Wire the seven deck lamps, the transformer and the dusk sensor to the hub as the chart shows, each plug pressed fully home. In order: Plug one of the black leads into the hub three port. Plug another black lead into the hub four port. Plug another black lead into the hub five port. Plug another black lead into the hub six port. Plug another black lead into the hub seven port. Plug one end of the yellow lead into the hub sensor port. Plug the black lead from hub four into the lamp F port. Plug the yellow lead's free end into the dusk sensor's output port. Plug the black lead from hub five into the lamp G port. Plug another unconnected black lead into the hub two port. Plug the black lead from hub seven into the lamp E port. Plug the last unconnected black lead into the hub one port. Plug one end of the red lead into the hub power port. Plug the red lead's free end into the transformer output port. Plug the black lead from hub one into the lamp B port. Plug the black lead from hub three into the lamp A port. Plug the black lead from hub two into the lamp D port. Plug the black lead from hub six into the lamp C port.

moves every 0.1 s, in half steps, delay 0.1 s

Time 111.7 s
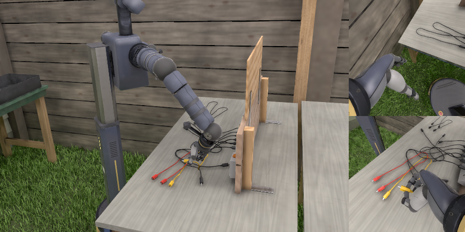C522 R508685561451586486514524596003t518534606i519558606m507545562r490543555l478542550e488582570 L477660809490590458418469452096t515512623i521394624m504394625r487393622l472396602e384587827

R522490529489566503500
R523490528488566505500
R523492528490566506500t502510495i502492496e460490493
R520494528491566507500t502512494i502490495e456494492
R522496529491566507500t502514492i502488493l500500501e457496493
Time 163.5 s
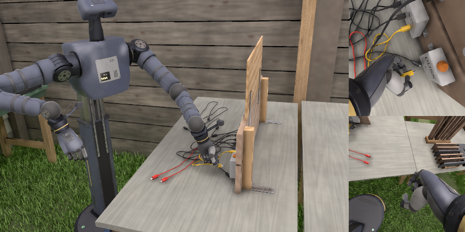C522 R401660543507591542559530425014t518527606i517567608m506543574r490540566l479539560e307595562 L540696566523574437473443423002t518466606i519443607m506455563r490457555l478458550e501634652

hold
Lm500500501
L505500499
L516500493
L526500488499498497500
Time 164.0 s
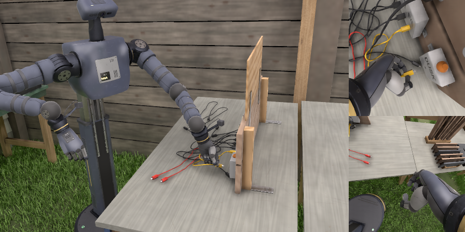C522 R401660543507591542559530425014t518527606i517567608m506543574r490540566l479539560e307595562 L541696566523574437473443423003t519466606i518442607m506455562r490457555l478458550e501634651

L529500487
L525500489500500500500
L520498493
L512498495
L511498497
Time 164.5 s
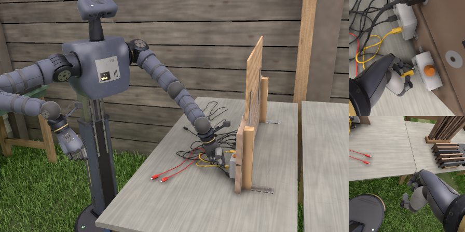C522 R401660543507591542559530425014t518527606i517567608m506543574r490540566l479539560e307595562 L548696563524574437473443423003t519466606i518442607m506455563r490457555l478458550e499629645

L509500496
L510498494t501490495r500500501
L514498492t501488494i502510495
L518498492t502486492i503512493
L520498493t503484491i503514492
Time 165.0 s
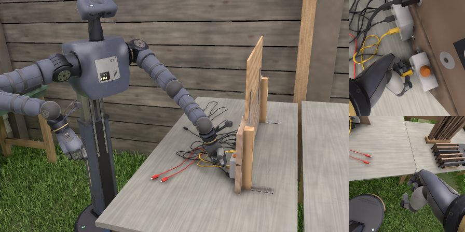C522 R401660543507591542559530425014t518527606i517567608m506543574r490540566l479539560e306595562 L550696562524574437473443423002t518465605i518442607m506455563r490457556l478458550e497627642

L516498493t503483491i504517490
L516494496t503482490i504518488
L516494496i504519488
hold
hold
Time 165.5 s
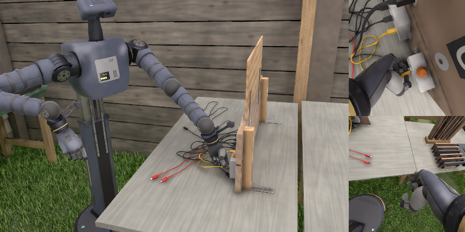C522 R401660543507591542559530425014t518527606i517567608m506543574r490540566l479539560e306595562 L551696561524574437473443422001t517464604i518442607m506455563r490457556l478458550e495623637

hold
hold
L505498499t503488494i503513492
L501502498t501497499i501504499
L500502500t500501500i500499500
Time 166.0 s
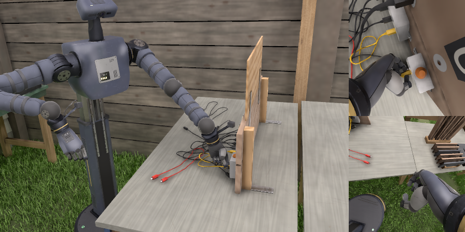C522 R401660543507591542559530425014t518527606i517567608m506543574r490540566l479539560e307595562 L552696561524574437473443422001t517464605i518442607m506455563r490457556l478458550e495623637

Lt500503500i500498500
Lt500504501i500497499
L500500500t499505502i499495500m500500501r500501501l500501501
L498496503t500508501i499493500m500501505r500502503l501502503
L494490510t500505501i499495501m500502507r500503505l501502506
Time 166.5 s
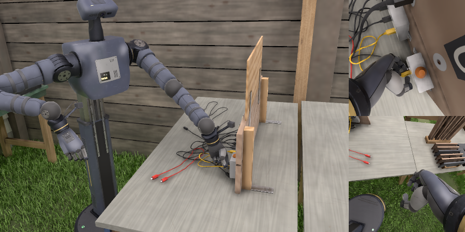C522 R401660543507591542559530425014t518527606i517567608m506543574r490540566l479539560e307595562 L551696561524574437473443423009t517469606i518437607m506455563r490457556l478458551e496624638

L487482518m500502508r500502506l501501504
L480474525m500500506
L467468529500502500500m500500504l501502503e536524561
L454462531503506499500m500500503r500500502e532520556
L450452529509514496500r500500502e518520543
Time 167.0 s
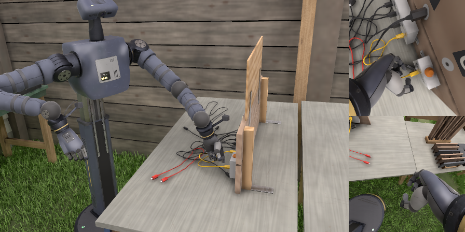C522 R401660543507591542559530425014t518527606i517567608m506543574r490540566l479539560e307595562 L545689567524574437472443423014t517474607i517433608m506456573r490460563l479461557e503630651

L455442525514524492500r500500502l500500501e512514530
L469434521518532490500r500500502l500499501e519494523
L487436522522538487500e528480519
L508460521521540484500l500499501e529478522
L525494520520540482500e525484524
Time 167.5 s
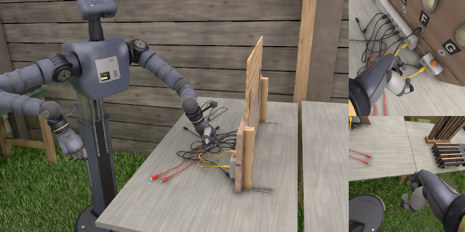C522 R401660543507591542559530425014t518527606i517567608m506543574r490540566l479539560e307595562 L537675573516580443450457425014t517474607i517433608m506457574r490460566l479461559e509631660

L538528514517540480500
L543554507515540479500
L539570500513540478500
L535576495510540476500
L528576491507540476500
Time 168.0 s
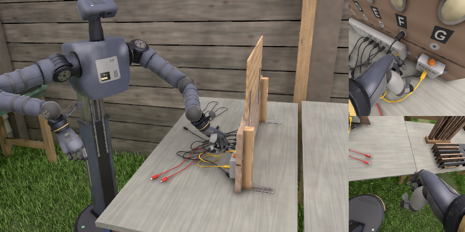C522 R401660543507591542559530425014t518527606i517567608m506543574r490540566l479539560e307595562 L547686576512587452416483448014t517474607i517433608m506457574r490460566l479461560e512631666

L520570491504536477500e490514501
L511554490501526482500e492510498
L505536491500516488500
L502518497500508496500
hold
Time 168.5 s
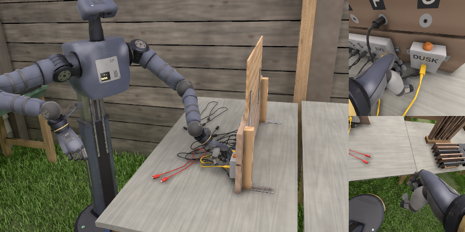C522 R401660543507591542559530425014t518527606i517567608m506543574r490540566l479539560e306595562 L551700574514587452405499470014t517474607i517433608m506457574r490460566l479461560e510634666

hold
hold
L513518482498498499500
L523534465498496499500
L516536470500496500500
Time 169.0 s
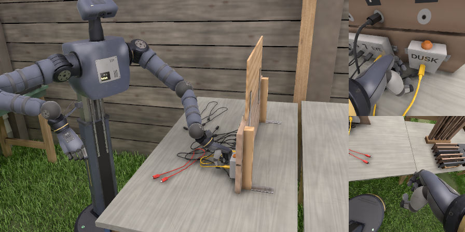C522 R401660543507591542559530425014t518527606i517567608m506543574r490540566l479539560e307595562 L553703572514586452405499470014t517474607i517433608m506457574r490460566l479461560e509635664

L505530484
L500524496
L500518500
hold
L499510502
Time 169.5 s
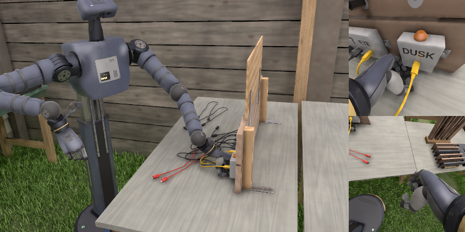C522 R401660543507591542559530425014t518527606i517567608m506543574r490540566l479539560e306595562 L554709569515586452405499469014t518474606i517433607m506457574r490460566l479461560e502636654

hold
hold
Lt500496500i500503501
Lt500495500i500504501
hold
Li500505500
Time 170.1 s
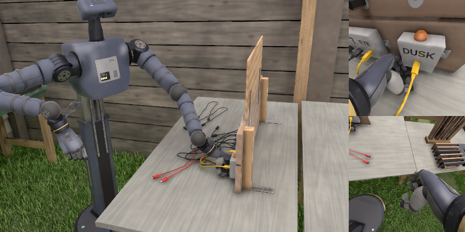C522 R401660543507591542559530425014t518527606i517567608m506543574r490540566l479539560e307595562 L555709569515586452405499468011t518471606i518434607m506457574r490460566l479461560e502636654

hold
Lt499498500i500504500
Li500504501
Lt499498501
Lt500498499i501503499
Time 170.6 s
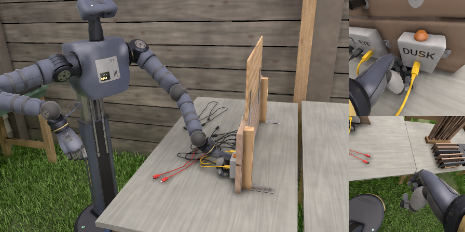C522 R401660543507591542559530425014t518527606i517567608m506543574r490540566l479539560e307595562 L555709569515586452405499468005t518468606i518439607m506457574r490460566l479461560e502636654

Lt501489494i502511494m500500497r500499498l500500498
Lt502481489i504518489r500500497
Lt502480489i504519489m500500497l501500497
Lm500500497r500500497
Lt502480489m500500497r500500497l501499498
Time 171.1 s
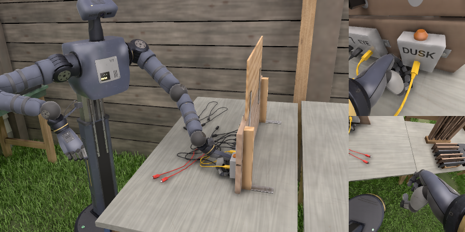C522 R401660543507591542559530425014t518527606i517567608m506543574r490540566l479539560e306595562 L555709569515586452405499468001t518466605i519442606m507457571r490460564l478461557e502636654

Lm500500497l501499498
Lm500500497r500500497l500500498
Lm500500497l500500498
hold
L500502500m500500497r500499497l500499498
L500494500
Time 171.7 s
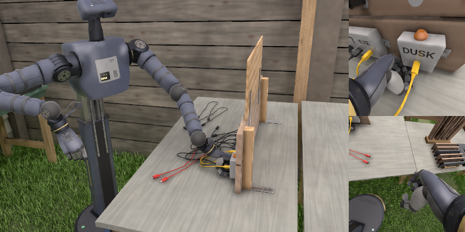C522 R401660543507591542559530425014t518527606i517567608m506543574r490540566l479539560e306595562 L554709569515586452405499469001t518465605i519442606m507457566r490460559l479460554e502636654

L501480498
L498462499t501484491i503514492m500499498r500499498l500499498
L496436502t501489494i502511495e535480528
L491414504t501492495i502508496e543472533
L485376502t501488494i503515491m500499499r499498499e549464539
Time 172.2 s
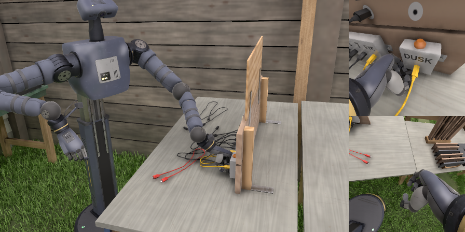C522 R402660543506591542559531425014t518527606i517567608m506543574r490540566l479539560e306596562 L554704569514587453405498468001t518464606i518440609m507456563r490458556l478458551e506634658

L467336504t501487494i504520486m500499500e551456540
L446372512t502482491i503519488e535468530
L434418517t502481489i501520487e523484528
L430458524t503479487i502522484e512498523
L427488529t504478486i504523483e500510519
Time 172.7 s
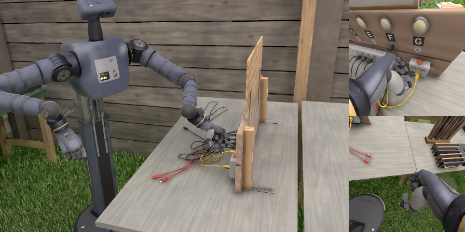C522 R401660543507591542559530425014t518527606i517567608m506543574r490540566l479539560e306595562 L543674573515586451405499468002t516464606i519441610m507455562r490457555l478458551e516627668

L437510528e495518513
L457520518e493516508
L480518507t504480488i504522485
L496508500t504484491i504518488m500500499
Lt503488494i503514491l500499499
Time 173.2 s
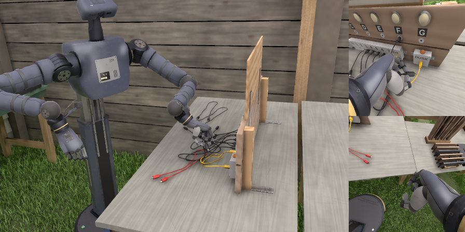C522 R401660543507591542559530425014t518527606i517567608m506543574r490540566l479539560e307595562 L530674578515586452405499469002t516464606i518441610m507455562r490457555l478458551e515630671

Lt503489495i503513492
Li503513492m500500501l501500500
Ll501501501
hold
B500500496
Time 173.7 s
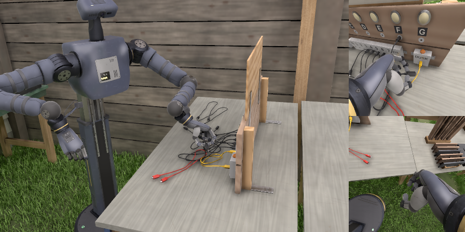C522 R401660543507591542559530425014t518527606i517567608m506543574r490540566l479539560e307595562 L530675578515586452405499469002t517465607i522442610m507455562r490457555l478458550e515630671

B500500483
L498500499 B500500465
R496500500 B500500449
L495498497 B500500439
R496500500 B500500436
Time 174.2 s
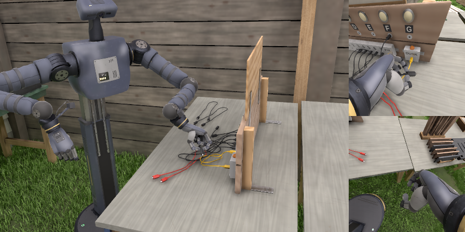C522 R390660543510591541552531420014t518527606i517567608m506543574r490540566l479539560e297595571 L521675565510586451403498478002t517465607i521442610m507455562r490457555l478458551e515630660

B500500439
B500500448
B500500462
B500500480
R503500499 L502500501
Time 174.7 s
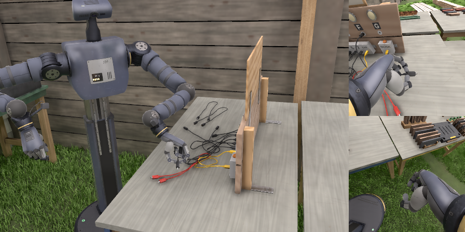C522 R363660547519591538534530411014t518527606i517567608m506543574r490540566l479539560e278596594 L496675542500586450400499498002t517465607i521442610m507455562r490457556l478458551e510630635

R505500499 L503500502
hold
hold
hold
L502498501
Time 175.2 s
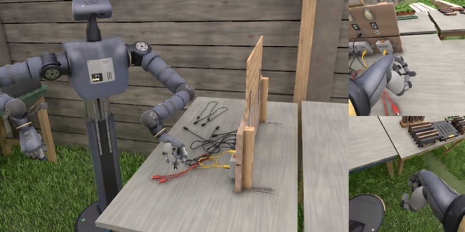C522 R363660547519591538533530411014t518527606i517567608m506543574r490540566l479539560e278595594 L495675541499586450400499499002t517465607i521442610m507455562r490457556l478458551e510630634

L512498507504494509500
L529496515508486521500
L551494528510476534500
L566490542509466543500
L573488550507458544500e534490541
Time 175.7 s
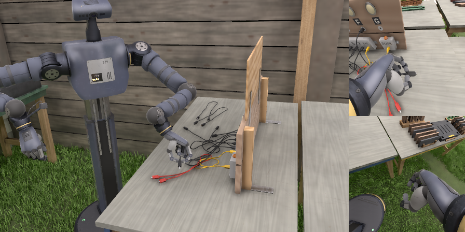C522 R362660547519591538533530411014t518527606i517567608m506543574r490540566l479539560e278595594 L499674543493588453401488491002t517465607i521442610m507455562r490457556l478458551e512629638

L572486555502452536500e533490543
L573484557499448525500e527494541
L571484556501446514500t502486493i500514491e519496535
L571482549503444502500t502487493e512494519
L571484545505442491500t502486493e505494503
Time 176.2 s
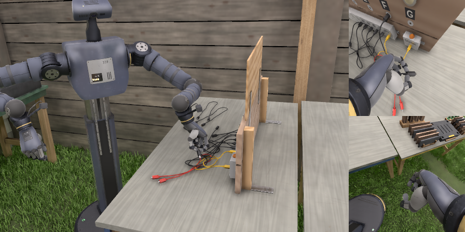C522 R363660547519591538533530411014t518527606i517567608m506543574r490540566l479539560e278595594 L520670559488585448426458448002t517465607i520442610m507455562r490457555l478458551e520627649

L573486534513438482500t503484491i504516489e494490478
L576488522519438476500t502486493i503515491
L573498506520450477500t503484491i504516489
L567506498520464482500t503482490i504518488
L550512495512478488500t503480488i504520486
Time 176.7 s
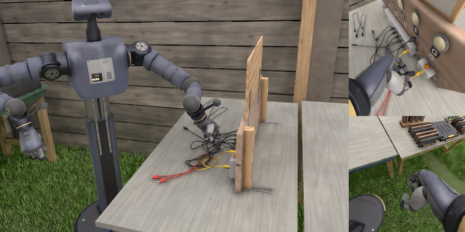C522 R362660547519591538533530411014t518527606i517567608m506543574r490540566l479539560e278595594 L542667568526589463459475412002t517465607i519441610m507455563r490457555l478458551e518624642

L529512494504492493500t503478486i505522484
L513508498t503477485i505522483
L504502500501500498500t503479487i505521485
Lt503483490i504517488m500500499
Lt502488494i502513492l500499499
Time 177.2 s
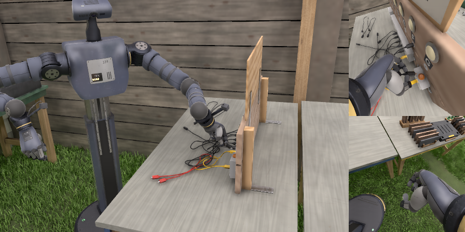C522 R363660547519591538533530411014t518527606i517567608m506543574r490540566l479539560e278595594 L550670568535589471467483407002t517465607i518441610m507455563r490457555l478458551e515623636

hold
hold
L489494503500510500500t502488494m500500501l500501501
L477490503501520498500
L457492505503532495500
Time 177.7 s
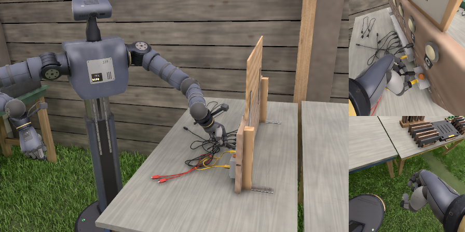C522 R363660547519591538533530411014t518527606i517567608m506543574r490540566l479539560e278595594 L549669568534589470464483408002t517465607i518441610m507455562r490457555l478458550e516623637

L440498506503544495500e520508537
L430508505503552495500t502487493i503514491e519508539
L427520501504554493500t502485492i503516490e510512534
L431534491502556492500t503483490i504517488e505512526
L440544483502556492500t503481489i503519487
